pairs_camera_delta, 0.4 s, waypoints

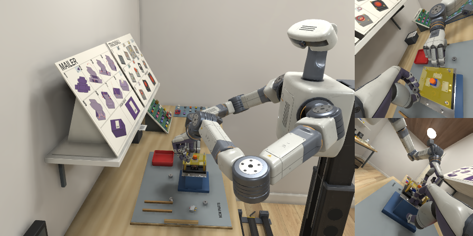R 80 180 1333, -5 96 -26, -1 -26 -97, 28, tips 15 25 124, 24 68 125, 6 68 125, -10 40 66, -22 39 59. L 33 161 1196, -2 93 36, 66 29 -70, 12, tips 15 -32 124, 24 -59 126, 6 -60 125, -9 -40 59, -21 -39 53. Base. Camera 1579, 2 -93 -36

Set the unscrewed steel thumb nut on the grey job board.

R: position x=-1 y=+10 z=+6 rotation rx=+1.3 ry=+0.4 rz=-0.6 grip=-15 thumb thumb_x=+0 thumb_y=-1 thumb_z=+0 index index_x=+0 index_y=+0 index_z=+0 middle middle_x=-1 middle_y=-13 middle_z=-3 ring ring_x=+0 ring_y=+0 ring_z=+0 little little_x=+0 little_y=+0 little_z=+0 | L: position x=-2 y=-7 z=-2 rotation rx=-0.1 ry=+0.1 rz=-0.2 grip=-12 thumb thumb_x=+1 thumb_y=-11 thumb_z=-4 index index_x=-1 index_y=+7 index_z=-2 middle middle_x=+0 middle_y=+3 middle_z=-1 ring ring_x=-1 ring_y=-2 ring_z=-2 little little_x=+0 little_y=-1 little_z=-2 | base forward=+0 left=+0 turn_left=+0.0
